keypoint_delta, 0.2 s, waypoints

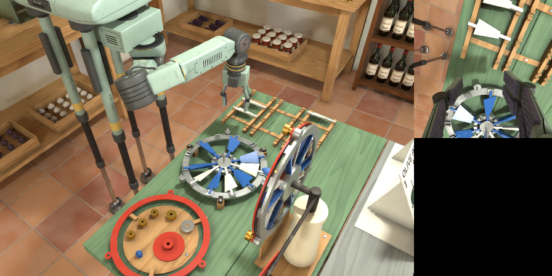R 67 771 986, 0 100 -1, 95 0 -30, 69. Base. Camera 907, -3 69 72, 100 5 0

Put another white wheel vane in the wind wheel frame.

R524524553509500518494500484 B500500500
